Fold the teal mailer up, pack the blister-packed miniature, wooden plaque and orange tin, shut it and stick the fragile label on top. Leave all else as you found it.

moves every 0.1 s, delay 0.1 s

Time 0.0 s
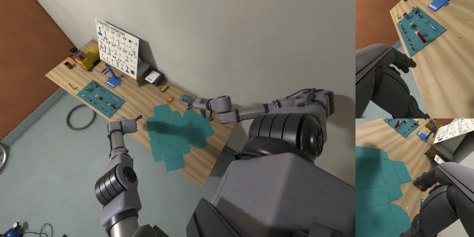C568 R533683334500600500417500556096t515488623i526605624m505606625r484606622l460602603e627603304 L420703319500600500583500444096t515512623i526395624m505394625r484394622l460398603e457606240 E443568

hold
Lm500502500
Lm500519499r501511501l500502501
Lm500544485r504542494l505524507
Lm500555462r505563467l511553495
Li500501500m500542456r504551447l512561467
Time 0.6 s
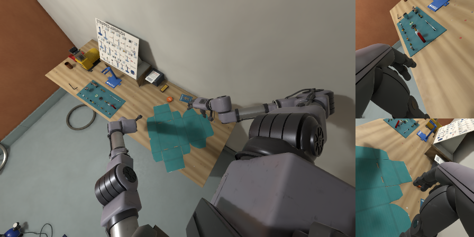C568 R533683334500600500417500556096t515488623i526605624m505606625r484606622l460602603e627603304 L420703319500600500583500444077t515512623i526395624m505447600r489449603l469439606e457606240 E443568

Lm500518468r501523457l507539453
Lr500504479l502511465
Li500499500m500501494r500501493l499498485
Lm500500496r500500495l500499494
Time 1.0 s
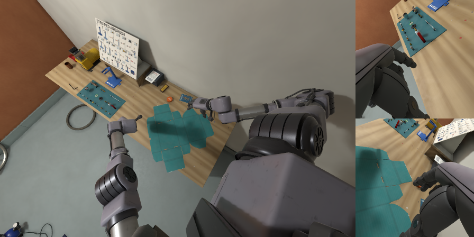C568 R533683334500600500417500556096t515488623i526605624m505606625r484606622l460602603e627603304 L420703319500600500583500444072t515512623i526395624m505456578r489461570l473462563e457606240 E443568

Rm500498500
Rm500481499r501490501l500498501 Lr500499498
Rm500456485r504458494l505476507
Rm500445462r505437467l511447495
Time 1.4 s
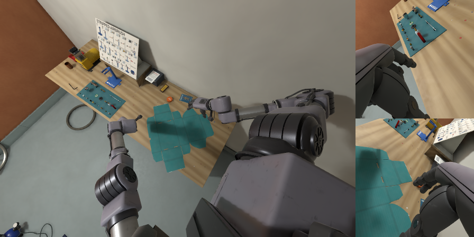C568 R533683334500600500417500556086t515488623i526605624m505573618r486578621l463588609e627603304 L420703319500600500583500444072t515512623i526395625m505456575r489460566l473463560e457606240 E443568

Ri500499500m500458456r504448447l512439467
Rm500482468r501477457l507461453
Rr500496478l502489465
Ri500501500m500499494r500499493l499502485
